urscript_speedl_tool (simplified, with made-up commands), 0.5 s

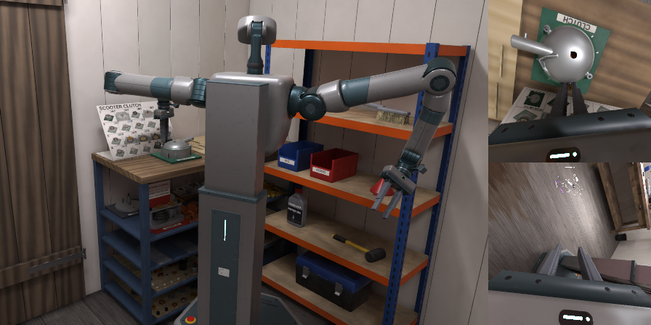R 522 572 1401, -53 71 -48, -80 -60 0, 42. L -410 520 2186, 1 100 0, -37 0 -93, 12. Base. Camera 1470, 1 28 96, 100 -4 0

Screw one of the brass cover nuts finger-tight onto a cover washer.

right: speedl(in_tool([0.000, 0.000, 0.000, 0.00, 0.00, 0.00]), a=5)
right: rq_move(170)
left: speedl(in_tool([0.000, 0.000, 0.000, 0.00, 0.00, 1.71]), a=5)
left: rq_move(255)
set_base([0.000, 0.000, 0.000])
